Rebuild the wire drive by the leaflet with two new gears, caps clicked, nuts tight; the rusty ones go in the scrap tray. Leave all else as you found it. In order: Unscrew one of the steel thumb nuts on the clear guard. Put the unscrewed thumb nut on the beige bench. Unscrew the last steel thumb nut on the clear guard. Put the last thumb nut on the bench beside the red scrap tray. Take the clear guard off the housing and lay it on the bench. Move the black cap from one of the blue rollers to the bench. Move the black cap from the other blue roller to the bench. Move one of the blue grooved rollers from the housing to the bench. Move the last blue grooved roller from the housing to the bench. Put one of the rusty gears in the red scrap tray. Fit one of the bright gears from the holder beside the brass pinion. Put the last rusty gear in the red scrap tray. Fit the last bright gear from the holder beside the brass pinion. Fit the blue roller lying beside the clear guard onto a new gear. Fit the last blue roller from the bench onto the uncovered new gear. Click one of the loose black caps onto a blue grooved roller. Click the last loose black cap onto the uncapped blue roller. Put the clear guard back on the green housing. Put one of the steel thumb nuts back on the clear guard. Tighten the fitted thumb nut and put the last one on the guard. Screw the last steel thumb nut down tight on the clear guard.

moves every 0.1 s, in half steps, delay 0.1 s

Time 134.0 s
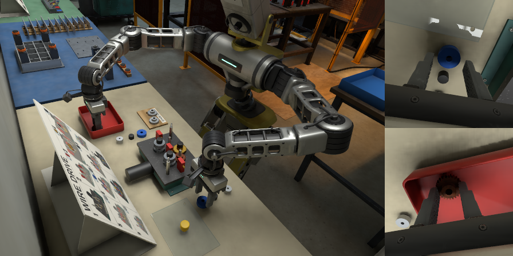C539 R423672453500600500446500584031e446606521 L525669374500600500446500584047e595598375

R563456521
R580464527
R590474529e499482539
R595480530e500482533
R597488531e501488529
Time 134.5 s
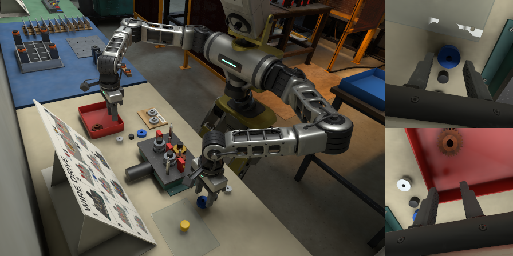C539 R440662458500600500446500584034e445601530 L525669374500600500446500584047e595598375

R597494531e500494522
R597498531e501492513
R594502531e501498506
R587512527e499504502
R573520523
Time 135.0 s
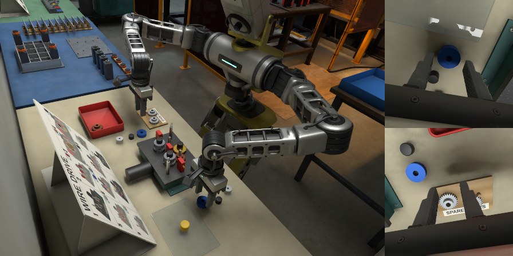C539 R466660467500600500446500584034e445599536 L525669374500600500446500584047e595598375

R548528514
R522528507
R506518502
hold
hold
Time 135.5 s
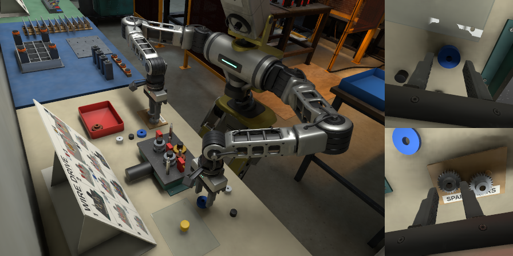C539 R477666470500600500446500584034e445602534 L525669374500600500446500584047e595598375

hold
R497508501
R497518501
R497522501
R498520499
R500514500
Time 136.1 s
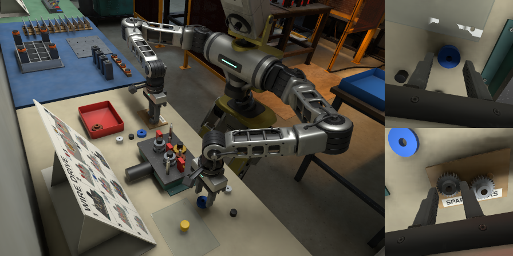C539 R476669470500600500446500584034e445603534 L525669374500600500446500584047e595598375

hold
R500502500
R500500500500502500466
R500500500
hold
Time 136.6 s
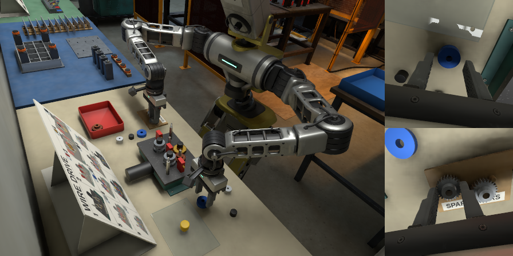C539 R476671470500600500447500585029e445604534 L525669374500600500446500584047e595598375

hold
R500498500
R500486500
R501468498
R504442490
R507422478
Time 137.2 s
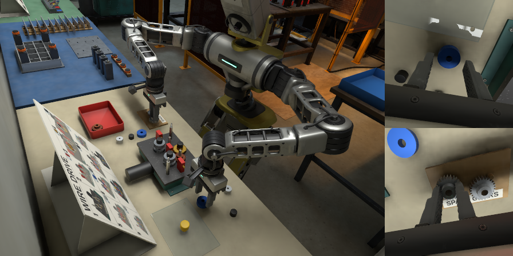C539 R477668470500600500447500585021e445603534 L525669374500600500446500584047e595598375

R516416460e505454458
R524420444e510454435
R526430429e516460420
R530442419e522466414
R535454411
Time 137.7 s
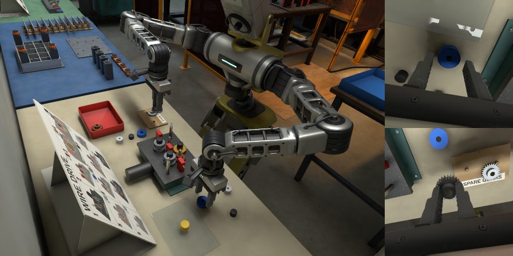C539 R481647458500600501447500585021e447592521 L525669374500600500446500584047e595598375

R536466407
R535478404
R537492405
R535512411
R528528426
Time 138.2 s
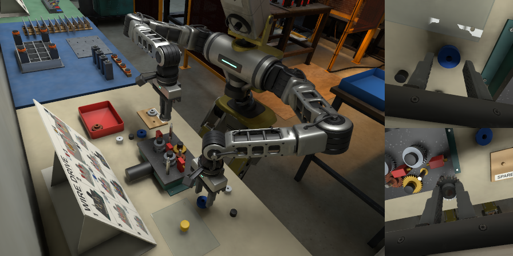C539 R491639433500600501447499585021e457588497 L525669374500600500446500584047e595598375

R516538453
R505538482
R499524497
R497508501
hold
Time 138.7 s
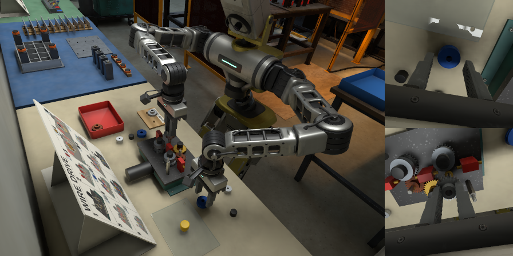C539 R495647422500600500447500585021e462592487 L525669374500600500446500584047e595598375

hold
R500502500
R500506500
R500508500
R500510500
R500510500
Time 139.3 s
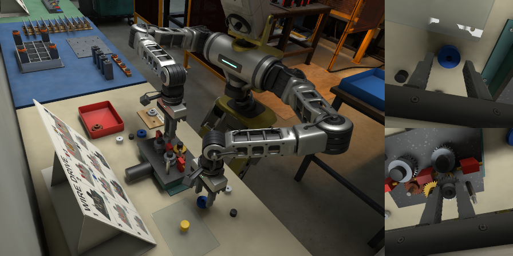C539 R495648422500600500447500585021e462592487 L525669374500600500446500584047e595598375

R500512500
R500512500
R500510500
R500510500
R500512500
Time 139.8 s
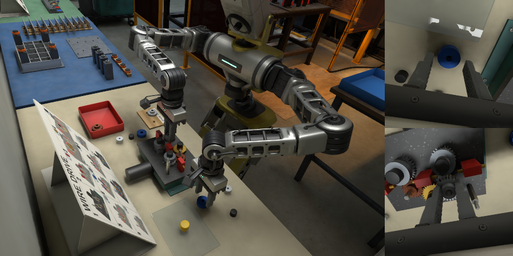C539 R495651422500600500447500585021e462594487 L525669374500600500446500584047e595598375

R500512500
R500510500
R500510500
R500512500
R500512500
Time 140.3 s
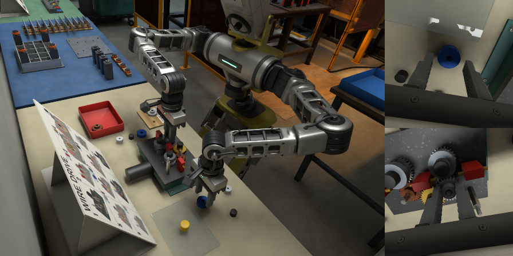C539 R495654422500600500447500585021e462596487 L525669374500600500446500584047e595598375

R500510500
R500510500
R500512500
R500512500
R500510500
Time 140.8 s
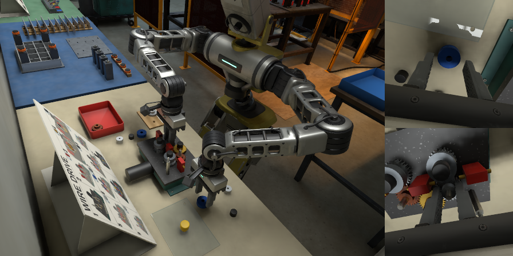C539 R495658422500600500447500585021e462597486 L525669374500600500446500584047e595598375

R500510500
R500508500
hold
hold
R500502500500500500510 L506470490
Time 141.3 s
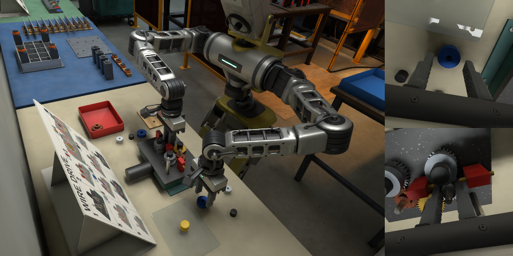C539 R495660422500600500447500585021e462598486 L525669374500600500446500584047e595598375

L514440478500500500497
L518418469e523472505
L522410466e522468507
L523406465e522472507
R500496500 L524410463e517476506
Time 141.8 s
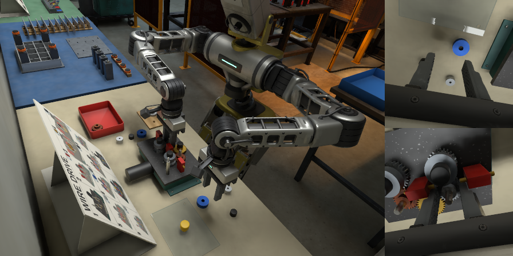C539 R495660422500600500447500585031e462598486 L529651367500600500446500584044e600593376

R500472500 L523422465e508478505
R501444498 L519442470e507484504
R503432495 L513476480
R509436487 L506508490
R523452465 L502516497
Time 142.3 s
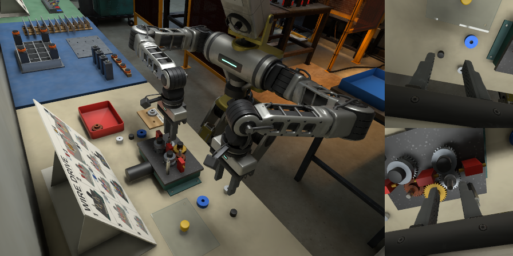C539 R495649422500600500447500585031e462593486 L534636360500600500446500584044e603588377

R538468441
R543496437
R535520444
R522534466 L500500500
R509532487
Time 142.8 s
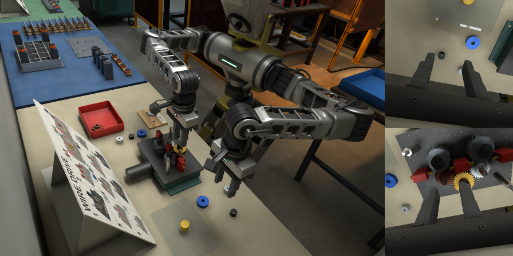C539 R504646408500600501447500585031e475592475 L534638359500600500446500584044e604589377

R499520497
hold
hold
hold
R500508500
R502518501
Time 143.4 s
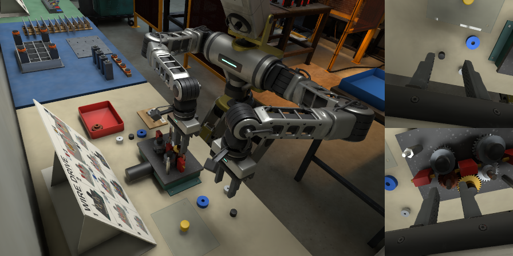C539 R504650407500600500447500585031e476594473 L534638359500600500446500584044e604589377

R502528501
R500534500
R500536500
R500534500
R501522498
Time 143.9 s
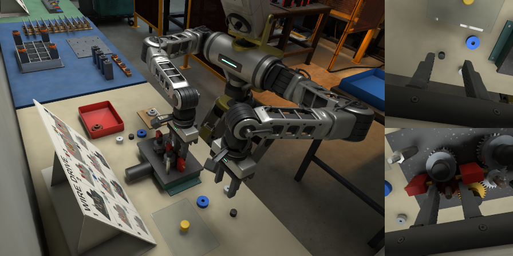C539 R504658407500600500447500585031e475598473 L534638359500600500446500584044e604589377

R500510500
hold
R500500500500498500469
hold
R500500500500500500500
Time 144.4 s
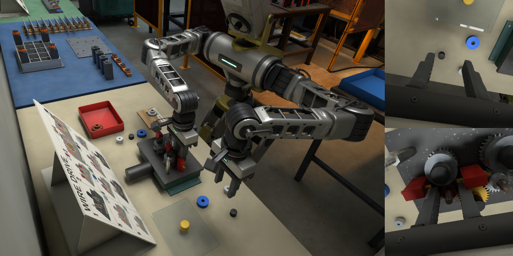C539 R504660407500600500446500584021e475600473 L534638359500600500446500584044e604589377

hold
R500498500
R500486500
R500468500
R500442500
R500422500
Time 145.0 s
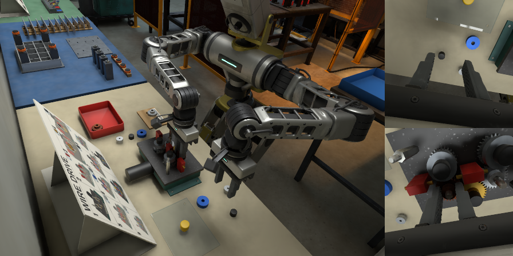C539 R504655407500600500447500585021e475598473 L534638359500600500446500584044e604589377

R496426502
R490444508
R468466525e476474527
R444482543
R426494557
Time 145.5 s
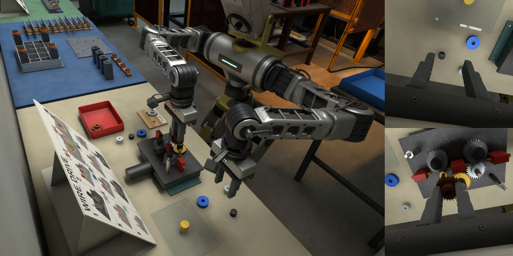C539 R500641411500600500447500584021e474589476 L534638359500600500446500584044e604589377

R417500563
R416506565
R416508565
R416512565
R416514565
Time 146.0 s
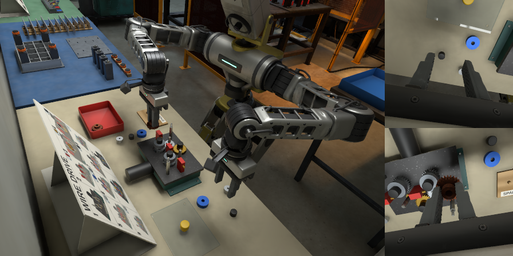C539 R478641428500600500447501584021e458590495 L534638359500600500446500584044e604589377

R417516563
R417518563
R417520563
R418524562e481510566
R418526562
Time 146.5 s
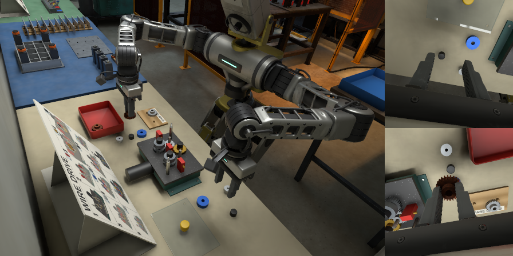C539 R455647445500600500446500584021e448594515 L534638359500600500446500584044e604589377

R419530560
R424538556
R436544549
R459544531
R483538513
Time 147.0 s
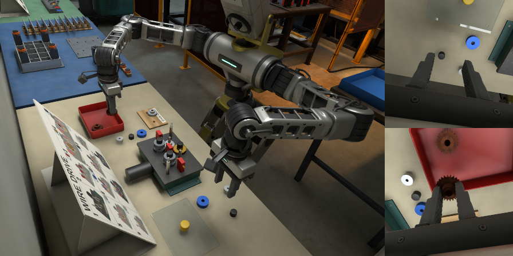C539 R436657459501600500447500585021e445599530 L534638359500600500446500584044e604589377

R496520502
R500506500
hold
hold
R500508500
R500518500
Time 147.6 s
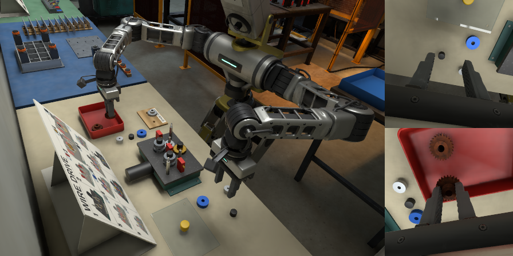C539 R435661460500600500447500585021e445601531 L534638359500600500446500584044e604589377

R500530500
R501536498
R500540500
R500538500
R500526500
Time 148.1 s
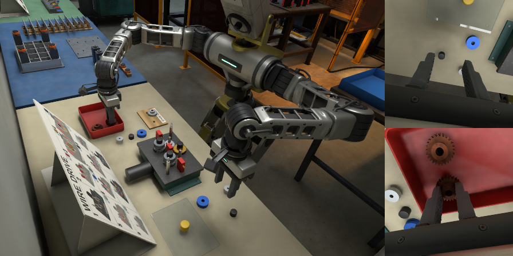C539 R435670460500600500447500585021e445605531 L534638359500600500446500584044e604589377

R500510500500500500510
hold
hold
hold
R502496501
R511472505
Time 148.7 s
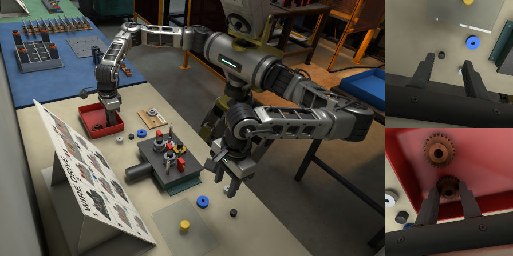C539 R435672460500600500447500585031e445606531 L534638359500600500446500584044e604589377

R523446512500500500503
R546438529e502464534
R567448543e503470547
R581466552500500500500
R587482553
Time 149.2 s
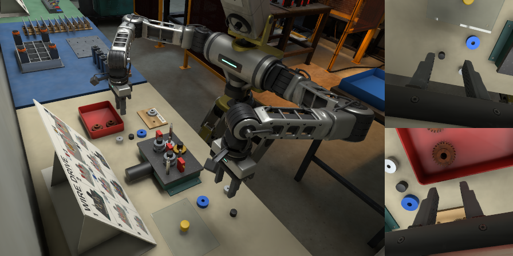C539 R446659467500600500447500584034e445600538 L534638359500600500446500584044e604589377

R590498555
R589508554
R584522551
R572532543
R547536527e502508508
